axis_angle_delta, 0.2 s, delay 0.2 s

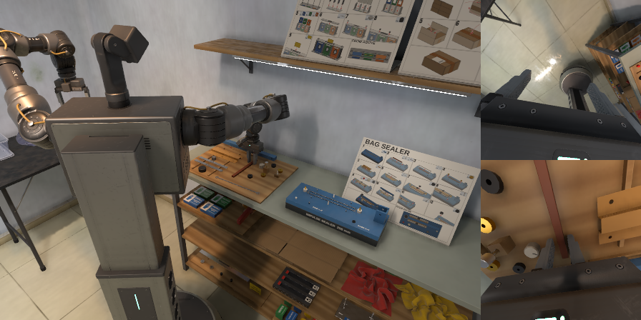R 551 -432 26, 0 0 -100, 64 77 0, 26. L 534 380 358, 0 0 -100, 0 -100 0, 110. Base. Camera -819 -331 864, 86 -2 -52, -3 -100 -1

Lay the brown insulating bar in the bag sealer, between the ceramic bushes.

right position: 0.0 0.0 0.0; rotation: 0.00 -0.94 -0.35 0.1; gripper: 0.9
left position: 0.0 0.0 0.0
base: 0.0 0.0 0.0
